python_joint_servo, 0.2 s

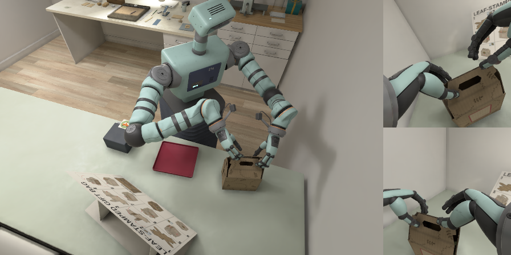R joints 71 60 -44 126 67 -103 155, 556 -128 220, 47 53 -70, 80 -59 9, 20, tips 13 23 104, 18 55 105, 4 55 105. L joints 77 18 -28 76 84 -90 56, 599 -67 180, -16 -40 -91, -87 49 -7, 28, tips 15 -20 107, 18 -60 105, 3 -62 106. Torso joints 212. Base. Camera 834 -521 872, -55 35 -76, 51 86 2
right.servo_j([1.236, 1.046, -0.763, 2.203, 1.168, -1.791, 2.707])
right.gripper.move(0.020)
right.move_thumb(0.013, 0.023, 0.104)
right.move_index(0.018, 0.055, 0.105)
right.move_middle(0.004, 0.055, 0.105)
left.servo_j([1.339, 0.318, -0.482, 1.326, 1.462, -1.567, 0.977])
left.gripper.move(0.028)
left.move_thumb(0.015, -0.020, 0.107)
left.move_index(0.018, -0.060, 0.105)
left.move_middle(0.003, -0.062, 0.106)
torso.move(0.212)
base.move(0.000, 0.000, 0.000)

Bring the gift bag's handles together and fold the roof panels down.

right.servo_j([1.212, 1.028, -0.784, 2.209, 1.118, -1.811, 2.745])
right.gripper.move(0.019)
right.move_thumb(0.013, 0.024, 0.104)
right.move_index(0.018, 0.056, 0.105)
right.move_middle(0.004, 0.054, 0.105)
left.servo_j([1.344, 0.306, -0.483, 1.305, 1.452, -1.551, 0.952])
left.gripper.move(0.013)
left.move_thumb(0.015, -0.023, 0.106)
left.move_middle(0.003, -0.057, 0.105)
